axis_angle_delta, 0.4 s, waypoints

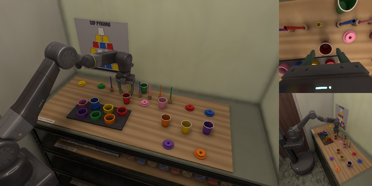R 763 -55 106, 0 0 -100, 29 -96 0, 72. Base. Camera 9 -699 826, 65 47 -60, 58 -82 -1

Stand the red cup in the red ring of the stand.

position: -0.2 -0.1 -3.8; rotation: -0.64 -0.73 -0.23 0.1
